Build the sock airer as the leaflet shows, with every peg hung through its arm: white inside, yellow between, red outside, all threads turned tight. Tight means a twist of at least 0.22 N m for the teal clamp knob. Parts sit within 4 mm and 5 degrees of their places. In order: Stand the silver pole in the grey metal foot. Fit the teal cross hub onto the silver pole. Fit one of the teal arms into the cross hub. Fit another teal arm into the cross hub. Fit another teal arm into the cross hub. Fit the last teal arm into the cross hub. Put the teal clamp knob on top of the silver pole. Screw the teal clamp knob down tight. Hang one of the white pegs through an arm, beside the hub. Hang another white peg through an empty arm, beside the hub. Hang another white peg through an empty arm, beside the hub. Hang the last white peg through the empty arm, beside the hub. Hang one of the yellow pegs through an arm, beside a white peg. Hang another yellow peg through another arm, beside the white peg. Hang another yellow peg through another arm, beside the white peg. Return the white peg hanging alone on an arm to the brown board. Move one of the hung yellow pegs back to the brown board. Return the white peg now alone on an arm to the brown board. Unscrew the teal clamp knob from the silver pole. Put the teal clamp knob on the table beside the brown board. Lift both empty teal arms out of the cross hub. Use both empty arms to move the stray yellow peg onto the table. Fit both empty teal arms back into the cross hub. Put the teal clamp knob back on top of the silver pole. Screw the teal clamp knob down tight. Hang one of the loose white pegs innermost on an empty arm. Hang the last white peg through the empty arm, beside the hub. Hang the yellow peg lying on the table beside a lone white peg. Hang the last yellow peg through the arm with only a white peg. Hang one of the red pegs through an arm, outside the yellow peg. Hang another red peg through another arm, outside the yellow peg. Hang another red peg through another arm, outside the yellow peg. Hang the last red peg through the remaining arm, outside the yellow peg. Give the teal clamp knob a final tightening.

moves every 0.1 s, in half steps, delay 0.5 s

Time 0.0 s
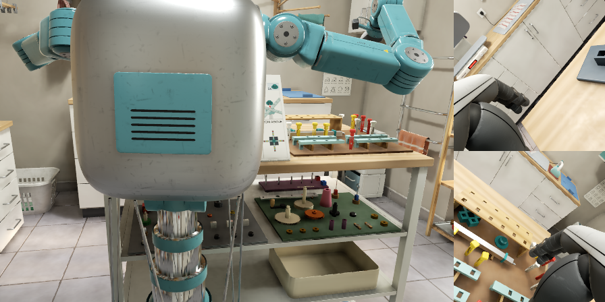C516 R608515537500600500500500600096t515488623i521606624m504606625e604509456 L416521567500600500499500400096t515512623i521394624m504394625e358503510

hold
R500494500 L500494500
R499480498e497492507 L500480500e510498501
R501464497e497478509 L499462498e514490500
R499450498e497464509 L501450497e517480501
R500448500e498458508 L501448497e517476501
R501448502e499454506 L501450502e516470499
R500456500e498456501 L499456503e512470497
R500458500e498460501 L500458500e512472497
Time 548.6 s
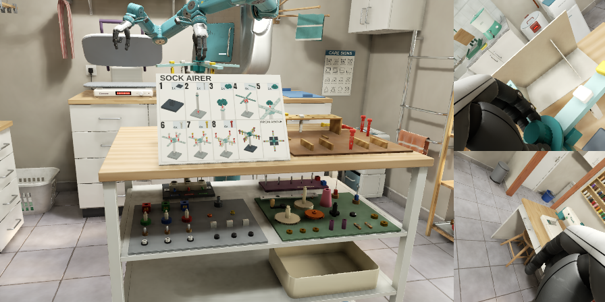C516 R362496713497600496441495420027t515518624i515576625m506544575e396476800 L471505616501600500467500594025t516473624i524433625m507433625e526441612

L496502491500534500500
L498502489500538500500t501486497i499509498m500506499
L498502489500540500500t500486497
L497502488501540502500i499508498m500505499e537490494
L496502491501538502500t500486496e539496493
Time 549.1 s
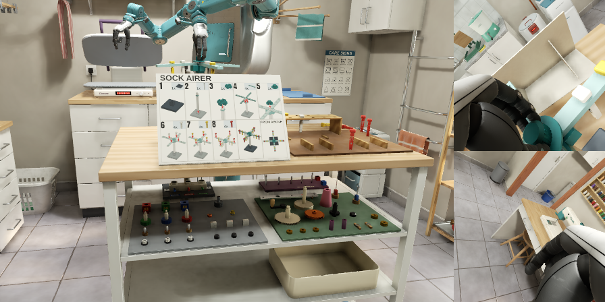C516 R362496713497600496441495420027t515518624i515576625m506544575e396476800 L470505616501600500471500596025t516473624i523432625m506433625e527441612

L498502494500538500500e539504493
L499502496500546500500
L499502496500562500500
L499502496500580500500
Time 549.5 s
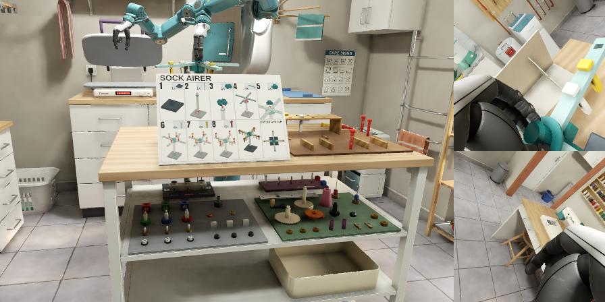C516 R362496713497600496441495420027t515518624i515576625m506544575e396476800 L470505614501600500498500600025t516473624i524433625m506433625e532437611

L501502497501598502500e587498504
L501502497499604503500
L499502498499598503500
L499502498500590500500t499486497
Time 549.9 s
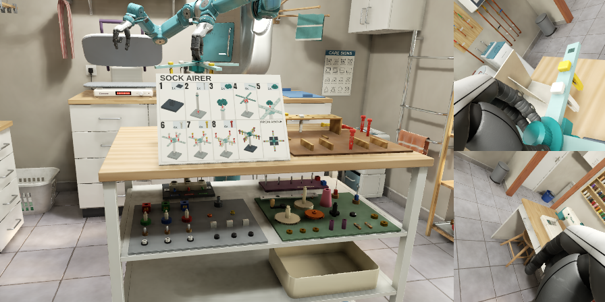C516 R362496713497600496441495420027t515518624i515576625m506544575e396476800 L470505613501600500529499596025t516474624i524433625m506433625e541437610

L499502498500580500500
L499502496501572502500e504490502
L499502496501570502500
L497502495500572500500e493542493
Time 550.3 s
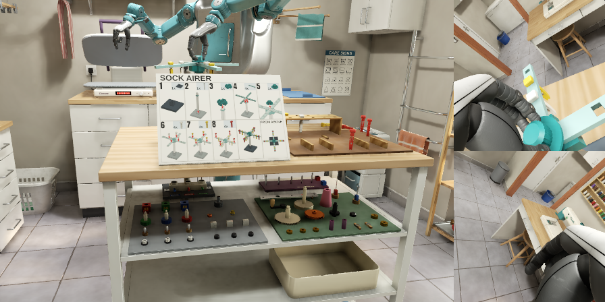C516 R362496713497600496441495420027t515518624i515576625m506544575e396476800 L470505613501600500583499555025t516474624i524433625m506433625e557436610

Re500500500 L498502497500578500500e484570491
L498502497501584502500e473574492
L499502498501596502500
L499502498502606499500
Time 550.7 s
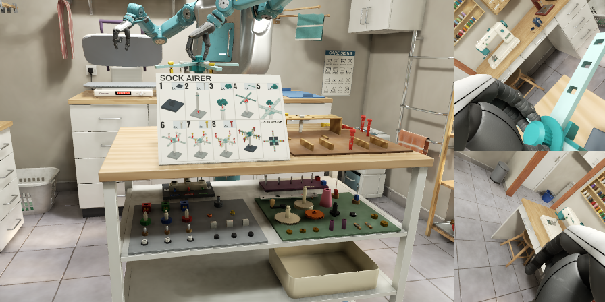C516 R362496713497600496441495420027t515518624i515576625m506544575e396476800 L470505613501600500600499502025t515474624i524433625m506433625e562435611

L499502498502612499500
L497502499500614500500
L497502499500614500500e384494513
L499502498499614498500
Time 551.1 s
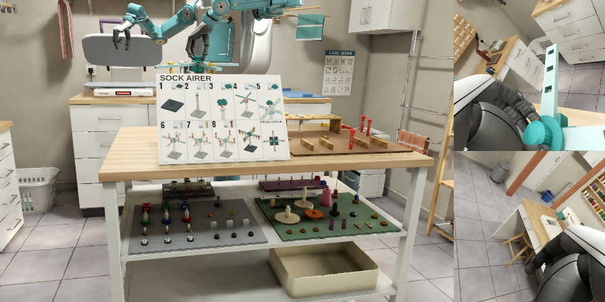C516 R362496713497600496441495420027t515518624i515576625m506544575e396476800 L470505613500600500585500447025t516473625i524433625m506433625e559446610

L499502498499614498500e398486527
L498502501499614498500e412484530
L500500500497614499500e427470527
L499500498497612499500e440460526
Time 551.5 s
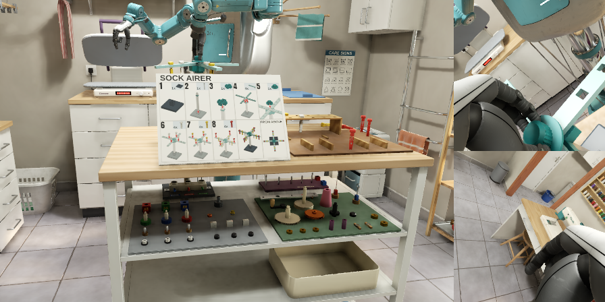C516 R362496713497600496441495420027t515518624i515576625m506544575e396476799 L470505613499600500521500402025t516473625i524433625m506433625e540452609

L499500498499602498500
L499500498499586498500e477474513
L499500498500564500500
L502500499498546501500t500490498i499506499m500504499e497482502
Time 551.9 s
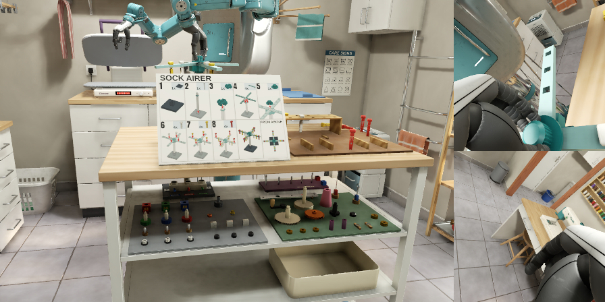C516 R362496713497600496441495420027t515518624i515576625m506544575e396476800 L469505613499600501443500418025t515473625i524433625m506433625e520449614

L500500500498526501500t500496499i500502499m500502499
Lt501500500i500499500m500499500
L499502498500500500500t500501500i500499500
Lt500502500i500498500m500498500
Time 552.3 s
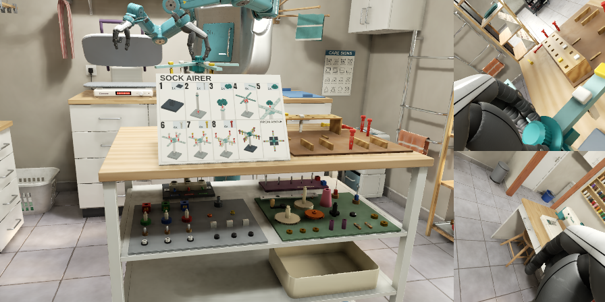C516 R362496713497600496441495420027t515518624i515576625m506544575e396476800 L469505613500600501404500473025t514473624i524433625m506433625e511442618

Lt500502500i500498500m500498500
Lt501506500i500495500m500495500
L500500500t501510500i500491500m500489500
Lt501508500i500493500
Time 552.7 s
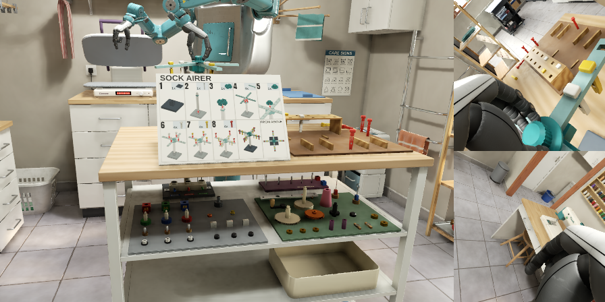C516 R362496713497600496441495420027t515518624i515576625m506544575e396476800 L469505613500600500401500489028t514475625i524432625m506432625e511440618

Lm500495500
hold
L501500502500492500500m500502500
L503502505500478500500
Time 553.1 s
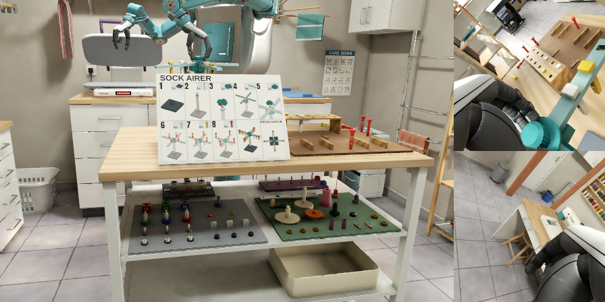C516 R362496713497600496441495420027t515518624i515576625m506544575e396476800 L469505613500600500401500488035t515478625i524428625m506428625e511440618

L503504505500460500500
L503502501500440500500e507508496
L502500499500424500500
L500500500500408500500
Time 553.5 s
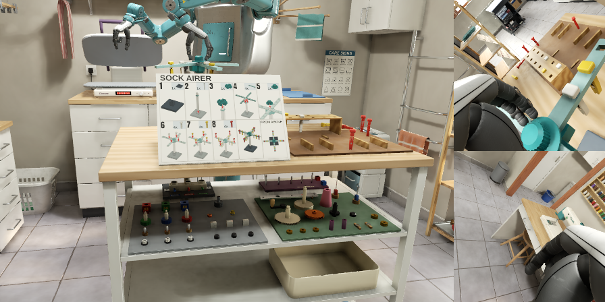C516 R362496713497600496441495420027t515518624i515576625m506544575e396476800 L469505613500600500401500488048t515485625i524422625m506421625e511440618

L500502500500398500500e540510481
L502500499500396500500
L502498499501396502500
L500498500501394502500e588502473
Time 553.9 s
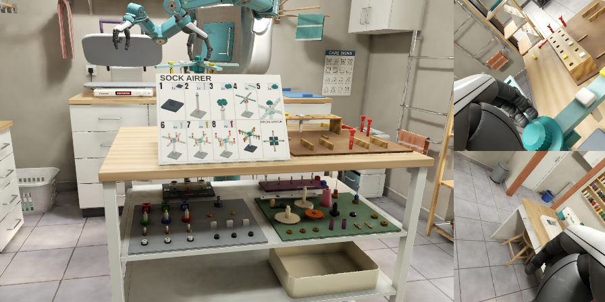C516 R362496713497600496441495420027t515518624i515576625m506544575e396476800 L470506613500600500411500455048t515485625i524422625m506422625e512442618

L500500500501394502500
L500500500500394500500e600490484
L500498500501394502500
Re502498499 L503500501501394502500e598476499
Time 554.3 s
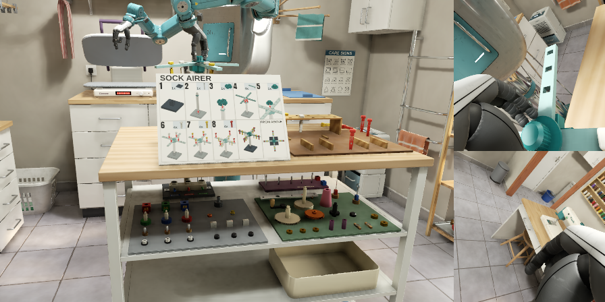C516 R362496713497600496441495420027t515518624i515576625m506544575e396476800 L470506614500600499464499407048t515485625i524422625m506422625e520444614

L503500501499398503500
L501500502498406501500
L498500501498414501500e544452512
L498500501501426502500
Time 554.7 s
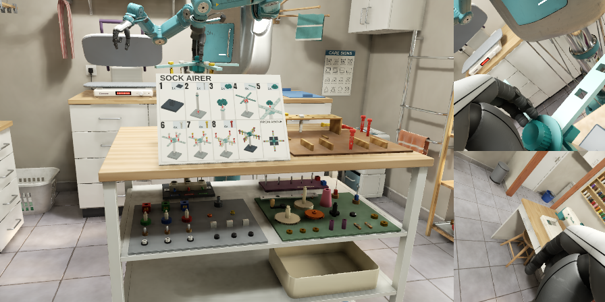C516 R362496713497600496441495420027t515518624i515576625m506544575e396476799 L470506613501600499539499408048t515485625i524422625m506422625e539443609

L499498503501438502500
L501500502500446500500
L501500502500448500500e494462509
L501500502502444499500e509508499
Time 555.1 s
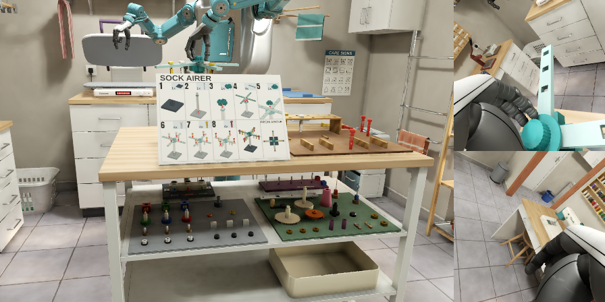C516 R362496713497600496441495420027t515518624i515576625m506544575e396476799 L470506613501600499590499457048t515485625i524422625m506422625e556438610

L501500502500440500500e516540492
L499500498498436501500e509552489
L498498497499426503500
L498500497500410500500t500499500
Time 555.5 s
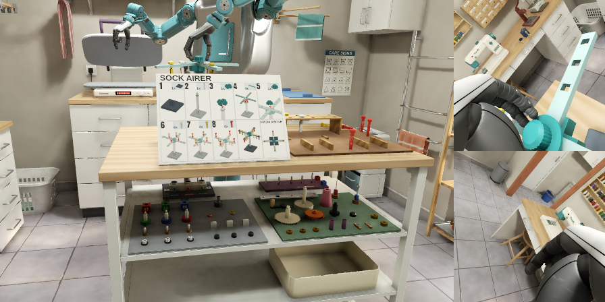C516 R362496713497600496441495420027t515518624i515576625m506544575e396476799 L470506613501600500600499500048t515485625i524422625m506422625e558426612

L497498499498404501500t500494500i500505500m500505500
L498500501498412501500
L500500500500430500500i500505500m500505500
L500502500500448500500t500495500i500505500m500505500
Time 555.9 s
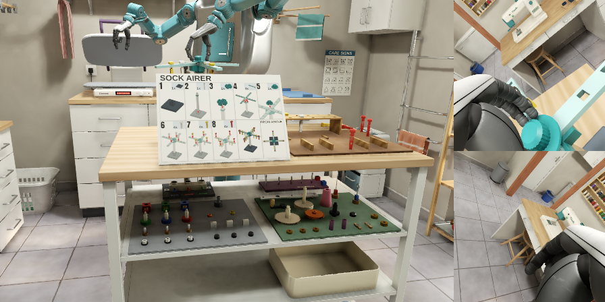C516 R362496713497600496441495420027t515518624i515576625m506544575e396476800 L470506614501600500591499542048t515485625i524422625m506422625e560431611

L500500500499468498500t500495500i500505500m500505500
L500500500499484498500t500500499i500505500m501505500
Li500505500m501505500
L500502500i500499500m500505500
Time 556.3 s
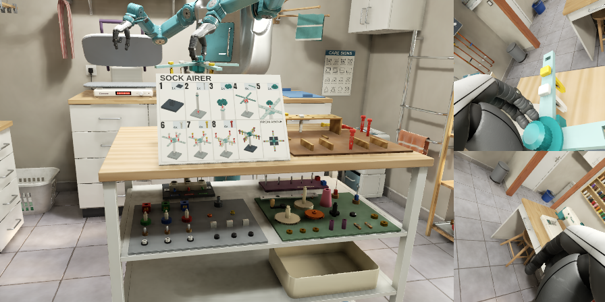C516 R362496713497600496441495420027t515518624i515576625m506544575e396476799 L470506614499600500547500588039t515480625i524426625m506426625e549435610

L500502500500512500500t501500500m500505500e510490501
L501502502500528500500m500505500
L500500500500546500500i500501500m500501500
L500502500500562500500t500493499i499505499m500502498
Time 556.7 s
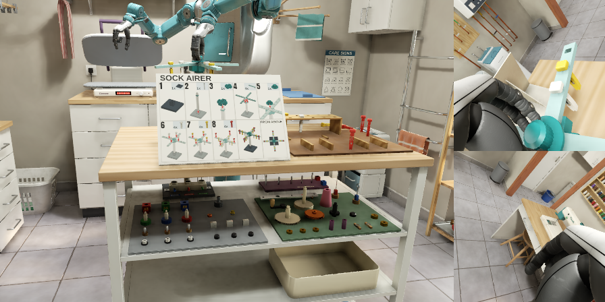C516 R362496713497600496441495420027t515518624i515576625m506544575e396476799 L470505613500600500528500596033t514479625i524431625m506432625e542436610

L502502499500578500500t500488498i499507499m500503498
L502502499502590499500t500486498i499507499m500505498e569498507
L501502497500590500500t499489498m499506498
L501502497501582502500t498488498i500504499m499509497e533478509
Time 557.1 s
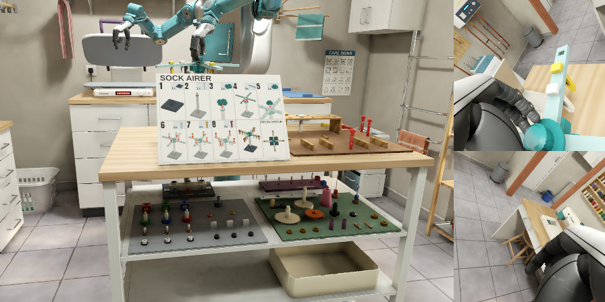C516 R362496713497600496441495420027t515518624i515576625m506544575e396476799 L470506614500600500541500591033t516481624i524430625m507437626e544434610

L502502499501574502500
L501502497500568500500i500504499
L499502496500564500500m500509497e505518497
L499500496500564500500e504550492
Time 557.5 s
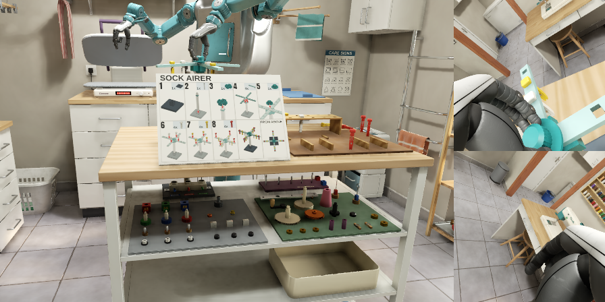C516 R362496713497600496441495420027t515518624i515576625m506544575e396476799 L470506614501600500584499554026t517477624i523436625m507436625e557435610

L499500496501572502500e499578488
L499502496501582502500
L501500497501586502500
L501500497500582500500
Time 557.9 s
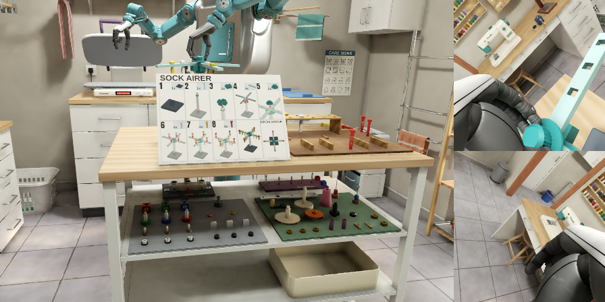C516 R362496713497600496441495420027t515518624i515576625m506544575e396476799 L470506614501600500600499505025t517477624i524437625m506436625e561431612

L501500497502570499500
L501500497502554499500
L499500498500534500500t496488497
hold
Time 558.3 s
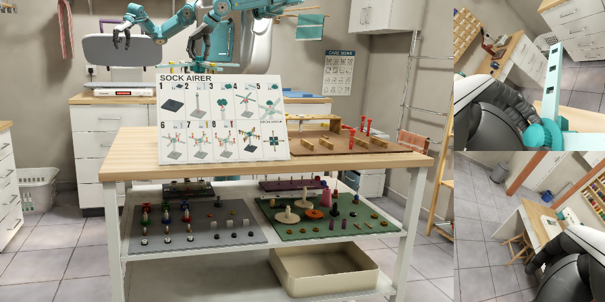C516 R362496713497600496441495420027t515518624i515576625m506544575e396476800 L470506614500600500588500453025t517477624i524437625m506436625e560443610

L501500497
hold
hold
L501500497499516498500t498485496i499505498m500511496
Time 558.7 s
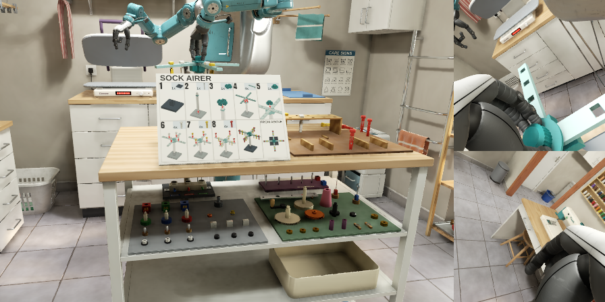C516 R362496713497600496441495420027t515518624i515576625m506544575e396476800 L470506614499600501558501419025t517477624i524437625m506436625e550448609

L501500497499532498500t499476493i498510497m499515494
L499500498499540498500t500472491i498512496m499517493e461498502
L499500498499542498500t500471490i498512496m499518492
L499500498499544498500
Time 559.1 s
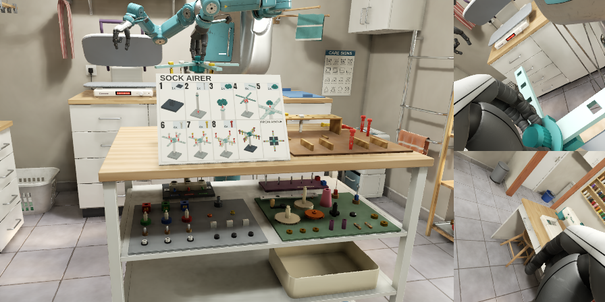C516 R362496713497600496441495420027t515518624i515576625m506544575e396476800 L470506614499600500556501417025t516477624i524437625m506436625e549449609

L499500498499546498500i498512496
L499500498499546498500
L499500498499546498500
L499500498499546498500e452496508
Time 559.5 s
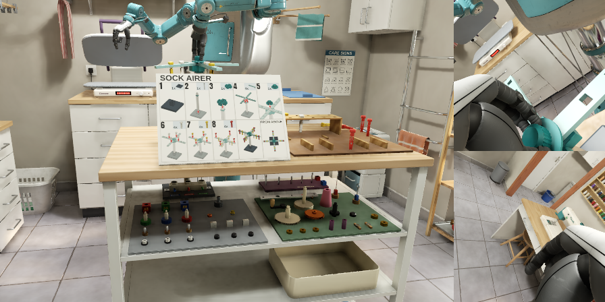C516 R362496713497600496441495420027t515518624i515576625m506544575e396476800 L470506614499600500536500407024t516476624i523438624m507436625e544449609

L499500498499546498500
L499500498499544498500
L499500498499544498500
L499500498497546499500e463492513
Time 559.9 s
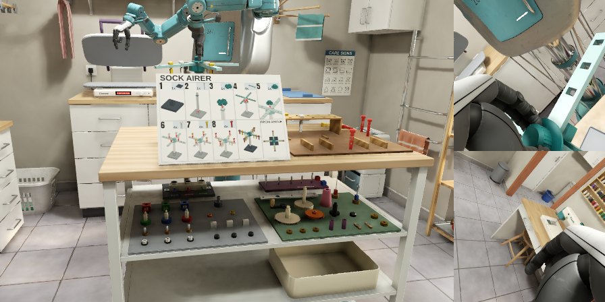C516 R362496713497600496441495420027t515518624i515576625m506544575e396476800 L470506614499600500504500400024t516476624i524438624m508436625e535450610

L497500499497546499500
L497500499497542499500
L497500499499536498500
L497500499499524498500
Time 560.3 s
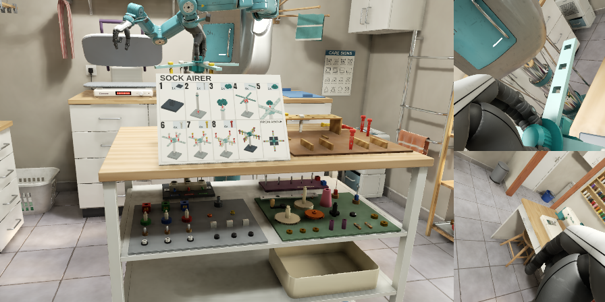C516 R362496713497600496441495420027t515518624i515576625m506544575e396477799 L470506614499600501472501404024t515476624i524438624m508436625e526449612

hold
hold
Lt501478494i499508497m498514495
Lt500492498i500503499m499505498
